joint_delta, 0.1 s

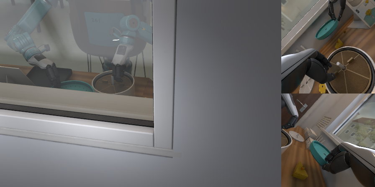R joints 64 31 -39 94 67 -48 -14, 657 -81 163, 32 38 -87, 56 67 50, 2, tips 15 37 125, 21 54 126, 4 56 125. L joints 56 31 -41 129 32 -104 47, 503 137 117, 0 0 -100, -99 17 0, 22, tips 15 -29 125, 21 -65 126, 4 -65 126. Torso joints 168. Camera 1743 443 960, -79 -14 -59, -15 99 -3

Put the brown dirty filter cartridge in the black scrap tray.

R499501501501501501499498t503511497i499492497m500496498 L468509486493470538498493t500495500i500505500m500505500
